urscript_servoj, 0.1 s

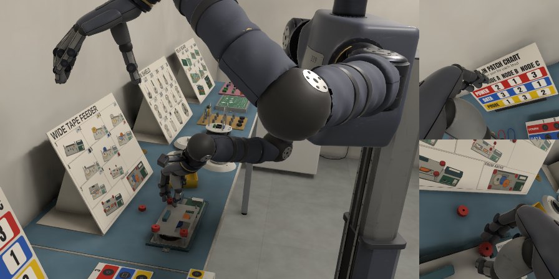R joints 2 9 -34 109 -29 -106 86, 410 -170 51, 1 0 -100, 50 -87 0, 25, tips 15 27 124, 24 67 126, 6 67 126, -10 40 66, -22 39 59. L joints 92 51 -58 103 70 -98 44, 561 255 502, 0 0 -100, -100 0 0, 96, tips 15 12 123, 21 -106 124, 4 -106 125, -13 -107 122, -28 -104 102. Torso joints 862. Base. Camera 475 1068 699, -12 -93 -35, -99 10 7
servoj([0.0329, 0.1637, -0.5969, 1.8988, -0.5134, -1.8435, 1.5090]) # right
rq_move(188) # right
set_thumb([0.015, 0.027, 0.124]) # right
set_index([0.024, 0.067, 0.126]) # right
set_middle([0.006, 0.067, 0.126]) # right
set_ring([-0.010, 0.040, 0.066]) # right
set_little([-0.022, 0.039, 0.059]) # right
servoj([1.5999, 0.8894, -1.0070, 1.7975, 1.2178, -1.7086, 0.7751]) # left
rq_move(0) # left
set_thumb([0.015, 0.012, 0.123]) # left
set_index([0.021, -0.106, 0.124]) # left
set_middle([0.004, -0.106, 0.125]) # left
set_ring([-0.013, -0.107, 0.122]) # left
set_little([-0.028, -0.104, 0.102]) # left
set_torso([0.862])
set_base([0.000, 0.000, 0.0000])

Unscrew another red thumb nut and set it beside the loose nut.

servoj([0.0419, 0.1588, -0.5978, 1.8925, -0.5068, -1.8588, 1.5114]) # right
set_thumb([0.015, 0.026, 0.124]) # right
set_little([-0.021, 0.039, 0.059]) # right
set_base([0.000, 0.000, 0.0001])
